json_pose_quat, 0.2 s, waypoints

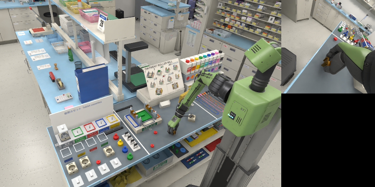R 75 -427 31, -4 6 -100, 99 11 -3, 20, tips 15 29 124, 24 63 125, 6 64 125, -10 42 57. Base. Camera 933 371 1209, -45 -68 -58, -85 52 5
{"arm": {"position": [0.075, -0.427, 0.031], "rotation": [0.033, -0.669, -0.743, -0.008], "gripper": 0.020, "thumb": [0.015, 0.029, 0.124], "index": [0.024, 0.063, 0.125], "middle": [0.006, 0.064, 0.125], "ring": [-0.010, 0.042, 0.057]}, "base": [0.000, 0.000, 0.000]}

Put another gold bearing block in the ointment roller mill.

{"arm": {"position": [0.092, -0.437, 0.051], "rotation": [0.049, -0.643, -0.764, -0.013], "gripper": 0.005, "thumb": [0.016, 0.048, 0.118], "index": [0.022, 0.053, 0.122], "middle": [0.005, 0.055, 0.122], "ring": [-0.010, 0.042, 0.056]}}
